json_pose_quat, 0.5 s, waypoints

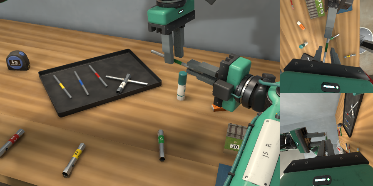R 737 105 231, -27 96 0, 0 0 -100, 7. L 720 154 245, 3 -14 -99, -97 -26 1, 28. Camera 296 -341 624, 44 67 -60, 83 -55 0
{"right": {"position": [0.737, 0.105, 0.231], "rotation": [0.699, -0.702, -0.094, 0.096], "gripper": 0.007}, "left": {"position": [0.720, 0.154, 0.245], "rotation": [0.046, 0.792, -0.606, 0.053], "gripper": 0.028}}

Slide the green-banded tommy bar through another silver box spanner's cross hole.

{"right": {"position": [0.765, 0.002, 0.231], "rotation": [0.700, -0.701, -0.093, 0.095], "gripper": 0.000}, "left": {"position": [0.678, 0.146, 0.215], "rotation": [0.037, 0.713, -0.700, 0.031]}}
